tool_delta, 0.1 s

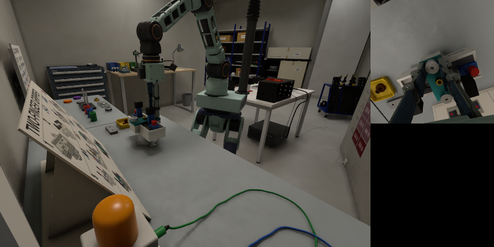R -122 222 663, 0 100 0, 51 0 -86, 26. Base. Camera 349, 0 38 92, 100 -1 0

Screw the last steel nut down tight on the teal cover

R501500500500500554474 B500500500
